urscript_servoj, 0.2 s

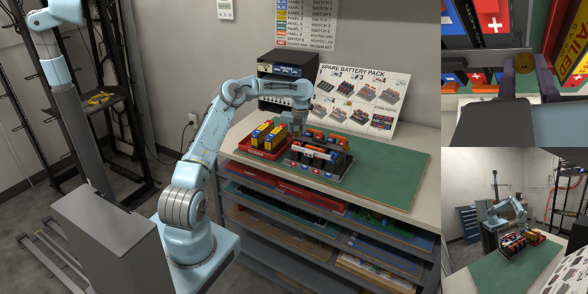R joints -16 60 -49 64 18 87 115, 709 -58 131, 0 0 -100, -18 98 0, 25. Torso joints 580. Base. Camera -374 -536 836, 64 54 -54, 60 -80 -9
servoj([-0.2838, 1.0505, -0.8619, 1.1180, 0.3175, 1.5167, 2.0100])
rq_move(167)
set_torso([0.580])
set_base([0.000, 0.000, 0.0000])

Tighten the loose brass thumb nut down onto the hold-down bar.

servoj([-0.3395, 1.0855, -0.9962, 1.1582, 0.4093, 1.5699, 2.4287])
rq_move(255)
set_base([0.000, 0.000, 0.0001])
